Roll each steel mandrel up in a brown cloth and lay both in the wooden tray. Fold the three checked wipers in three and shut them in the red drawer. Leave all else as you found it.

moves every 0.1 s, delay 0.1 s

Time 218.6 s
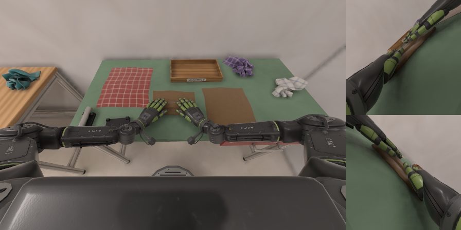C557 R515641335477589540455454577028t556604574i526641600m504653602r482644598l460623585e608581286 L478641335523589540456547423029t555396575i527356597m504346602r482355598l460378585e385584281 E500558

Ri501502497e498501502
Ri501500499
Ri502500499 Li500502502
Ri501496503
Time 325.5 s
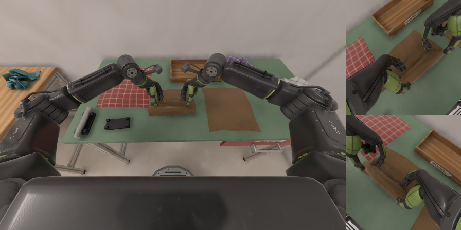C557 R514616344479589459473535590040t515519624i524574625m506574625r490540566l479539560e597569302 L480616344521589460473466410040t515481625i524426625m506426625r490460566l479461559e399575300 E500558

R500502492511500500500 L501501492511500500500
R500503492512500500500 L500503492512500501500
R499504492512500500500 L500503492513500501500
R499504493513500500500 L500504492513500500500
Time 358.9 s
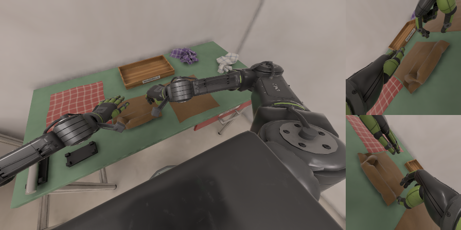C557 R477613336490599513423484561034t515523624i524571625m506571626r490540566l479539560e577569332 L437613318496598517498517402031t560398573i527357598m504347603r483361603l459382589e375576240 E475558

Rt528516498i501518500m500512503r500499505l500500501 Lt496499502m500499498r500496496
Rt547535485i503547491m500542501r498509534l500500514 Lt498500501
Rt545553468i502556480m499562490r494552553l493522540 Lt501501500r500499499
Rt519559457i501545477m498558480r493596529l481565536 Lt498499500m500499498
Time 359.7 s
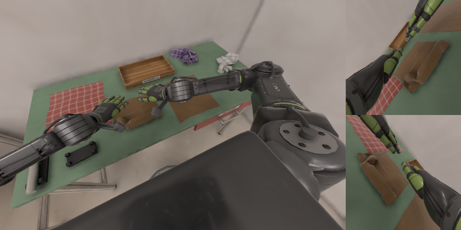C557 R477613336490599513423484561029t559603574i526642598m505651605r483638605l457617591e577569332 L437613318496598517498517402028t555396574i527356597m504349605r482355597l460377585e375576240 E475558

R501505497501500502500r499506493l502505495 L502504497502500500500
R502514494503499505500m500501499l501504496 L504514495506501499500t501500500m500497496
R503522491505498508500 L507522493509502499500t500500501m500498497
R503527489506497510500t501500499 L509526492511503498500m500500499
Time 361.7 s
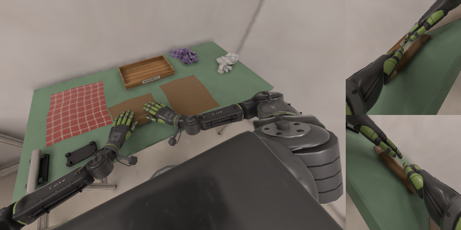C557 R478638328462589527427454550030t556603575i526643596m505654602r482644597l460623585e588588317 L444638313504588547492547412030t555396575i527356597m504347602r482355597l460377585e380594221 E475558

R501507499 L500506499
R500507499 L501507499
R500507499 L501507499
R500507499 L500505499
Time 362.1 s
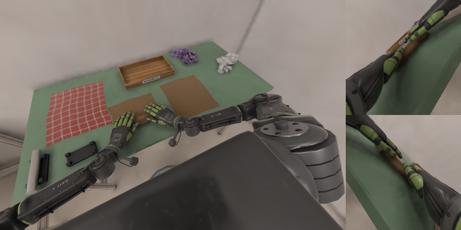C557 R478642328462589527427454550030t556603575i526643596m505654602r482644597l460623585e588590316 L444641313504588547492547412030t555396575i527356597m504347602r482355597l460377585e381596221 E475558

R500506499 L500505499
R500505499 L500505499
R501503499 L500503500
hold
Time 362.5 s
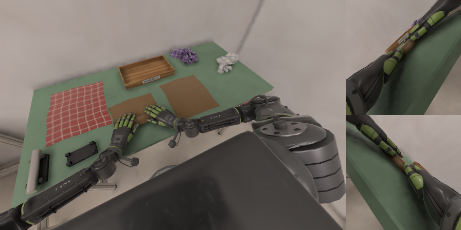C557 R478645328462589527427453550030t556603575i526643596m505654602r482644597l460623585e587591315 L444644313504588547492547412030t555396575i527356597m504347602r482355597l460377585e382597220 E475558

L501500499
Ri500499501 Li499501501
hold
R500500500
R500501500i501499501 Li500501500
R500502499i501499502
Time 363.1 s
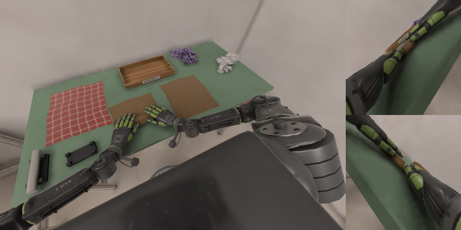C557 R478645328462588527427453550030t556603575i526644596m505654602r482644597l460623585e587592315 L444644313504588547492547412030t555396575i526356597m504347602r482355597l460377585e382597220 E475558

hold
Li500499500
Ri500497505
Ri500496505
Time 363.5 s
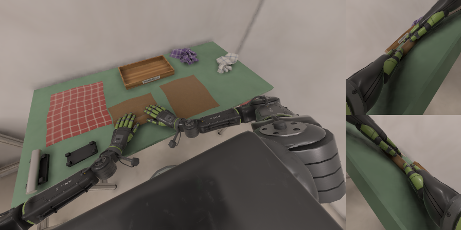C557 R478645328461588527428453550031t556603575i527646594m505654602r482644597l460623585e587592315 L444644313504588547492547412029t555396575i526357597m504347602r482355597l460377585e382597220 E475558

R501502497 L500499498
R503503494i501494507 L502500495i501501501
R505503492i501493508 L504500492
R506503490i501496504 L504500491
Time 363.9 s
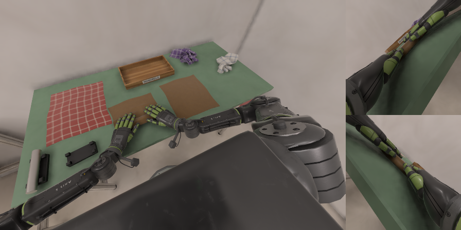C557 R478644328460588527428452550031t556603575i526645595m505654602r482644597l460623585e587592315 L444644313504588547492547412030t555396575i526356596m504347602r482355597l460377585e382597220 E475558

R506504490i501493507 L504500491i500501501
R505504490i501497503 L504500491
R504504492i502497502 L503500493
Ri502497502 L502500496i500502502
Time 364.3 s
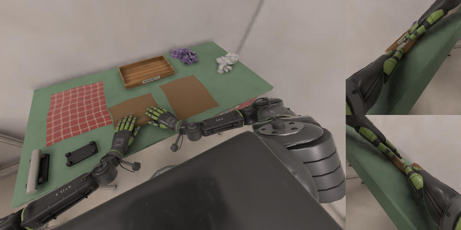C557 R480643324460587527428451550030t556603575i526643598m505654602r482644597l460623585e589592313 L446644309504588547493547412030t555396575i527356596m504347602r482355597l460377585e383598218 E475558

Ri502497502
R501505499i502498501
Ri502497501 Li500502502
R502504497i502496502 L500500499
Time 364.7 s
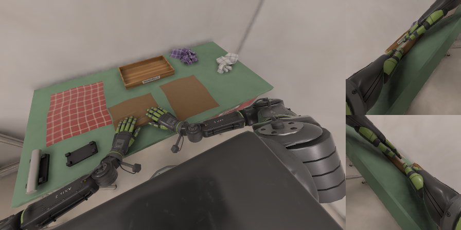C557 R480643323460587527428451550030t556603575i526644597m505654602r482644597l460623585e590592313 L447644308504588547493547412030t555396575i527356596m504347602r482355597l460377585e383598217 E475558

R502502494i502499498e499498502 L502499495
R503499492i501499499e500498501 L503499492i500502502
R504497491i501498502e502499499 L504498491
R504496491i499499502e503500498 L504498491
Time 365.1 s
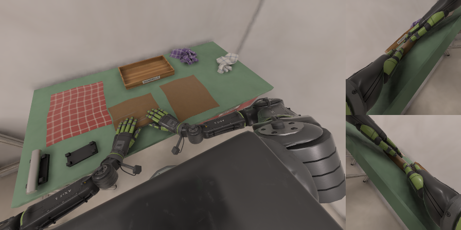C557 R481644321461588527428453551030t556603575i528643595m505654602r482644597l460623585e590592312 L448644306504588547493547412029t555396575i527357597m504347602r482355597l460377585e383598216 E475558

R504497491e503499498 L504499491
R504498492i499498503 L503499493
Ri499498503 L502499496
R500499498i499498503
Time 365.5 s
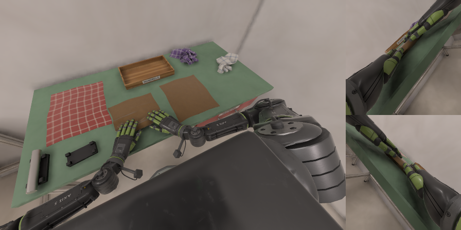C557 R483643318462588527427453551030t556603575i527642596m505654602r482644597l460623585e591592312 L449643302504588547493547412029t555396575i526357596m504347602r482355597l460377585e383598214 E475558

Ri500499503 Li501501502
Ri500500502
Ri500500501
hold
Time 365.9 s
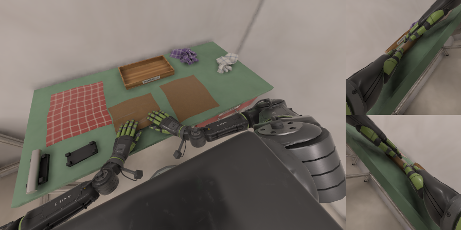C557 R483643317462588527427453551030t556603575i527643597m505654602r482644597l460623585e591592311 L449643302504588547493547412030t555396575i527356596m504347602r482355597l460377585e383598214 E475558

R500500500i500499501
hold
R500501500i501499500
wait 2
R502501496i501499499 L502500496
R504501493i501499499 L503499493e499499499
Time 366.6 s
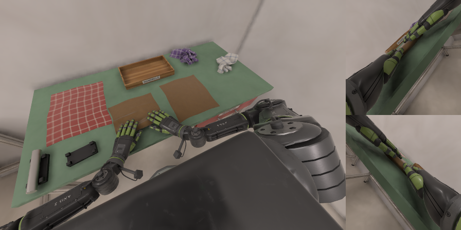C557 R483643318461588527428453550030t556603575i527643598m505654602r482644597l460623585e591592312 L449643302504588547493547412030t555396575i527356597m504347602r482355597l460377585e383598214 E475558

R505501491i501499498 L504499491e499499498
R504500491 L504500491i500502503e500501497
R504500491i501500497 L504500491
R504499492i500499499 L504500492
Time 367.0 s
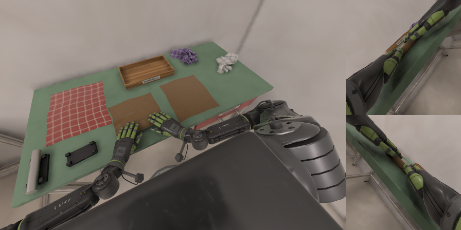C557 R484643314461588527428453550030t556603575i527643596m505654602r482644597l460623585e592592310 L451643299504588547493547412030t555396575i527355596m504347602r482355597l460377585e383598213 E475558

R502499495i500499500 L502500495i500502502
Ri499499502
Ri499501502 L500501499
Ri500500503
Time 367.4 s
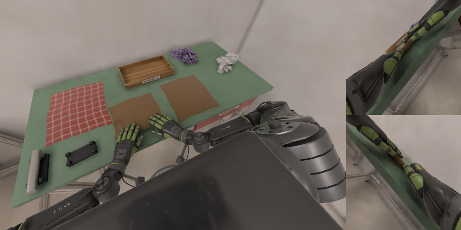C557 R485643312462588527427453551030t556603575i527643595m505654602r482644597l460623585e593592309 L452642297504588548493548412030t555396575i527356596m504347602r482355597l460377585e383599212 E475558

Ri500498504
Ri500499502 Li501501500
R501500498i500498502 L500501498i501501500
R502500495 L502501495i501501500
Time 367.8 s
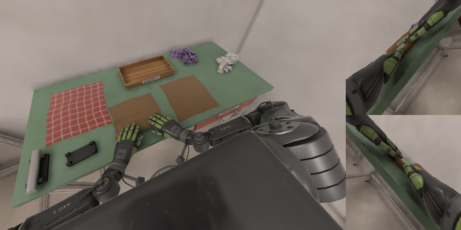C557 R485642312461588527428453550031t556603575i527644596m505654602r482644597l460623585e593592309 L452642297504588548493548413030t555396575i527356596m504347602r482355597l460377585e384599211 E475558

R503500493i500498502 L503501493i500501499
R504501492 L503501492i500500497
R504501492 L503500492i500499496
R504500492 L503499492i500499496
